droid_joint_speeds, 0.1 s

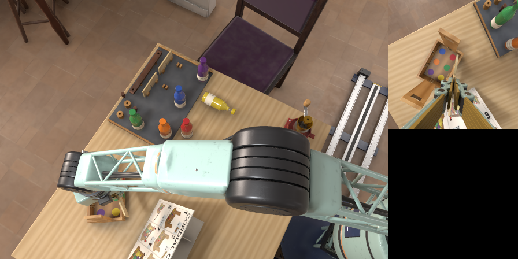R joints -23 54 76 -1 51 -124, 897 355 179, -1 -2 -100, -55 -84 2, 4. Torso joints 176. Base. Camera 585 357 1276, 17 -28 -94, -86 -51 0

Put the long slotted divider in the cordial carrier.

[-0.02, 0.29, -0.48, 0.00, 0.18, -0.10, 1.00, 0.000, 0.000, 0.000, 0.00]
